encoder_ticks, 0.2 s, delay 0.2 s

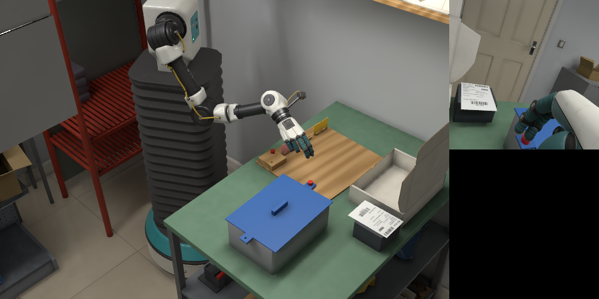R joints 23 6 88 -38 -64 69, 595 -375 1045, 48 -16 -86, 41 -82 39, 31, tips 15 24 125, 24 70 125, 6 70 125, -10 40 66, -22 39 60. Torso joints 449. Base. Camera 800 -1933 2321, -24 74 -63, 96 28 -5
2307,2118,3048,1616,1318,2828,31,15,24,125,24,70,125,6,70,125,-10,40,66,-22,39,60,449,0,0,2048

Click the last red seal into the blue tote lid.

2308,2118,3046,1617,1319,2829,31,15,23,125,24,70,125,6,70,125,-10,40,65,-21,39,60,449,-28,-54,2114
